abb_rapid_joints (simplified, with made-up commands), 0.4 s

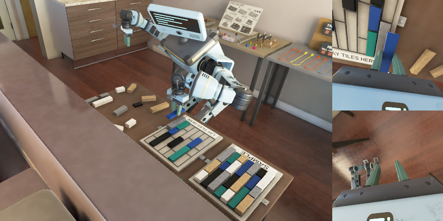R joints 166 86 -100 120 -71 115 -143, 364 -437 166, 0 1 -100, 0 -100 -1, 41. L joints 138 79 -88 126 101 -100 65, 402 370 80, 0 0 -100, 30 -95 1, 28. Torso joints 271. Base. Camera 996 1269 842, -42 -70 -58, -88 47 6
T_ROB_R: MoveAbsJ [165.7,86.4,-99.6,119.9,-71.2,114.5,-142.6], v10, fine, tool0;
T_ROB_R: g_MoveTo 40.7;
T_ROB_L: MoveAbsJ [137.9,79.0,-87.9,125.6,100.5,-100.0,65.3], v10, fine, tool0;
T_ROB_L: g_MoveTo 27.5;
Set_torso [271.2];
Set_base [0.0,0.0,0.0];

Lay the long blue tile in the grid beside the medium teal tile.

T_ROB_R: MoveAbsJ [165.7,86.4,-99.6,119.8,-71.3,114.5,-142.6], v10, fine, tool0;
T_ROB_L: MoveAbsJ [135.3,90.4,-85.7,118.9,96.6,-102.6,45.7], v300, fine, tool0;
T_ROB_L: g_MoveTo 21.5;
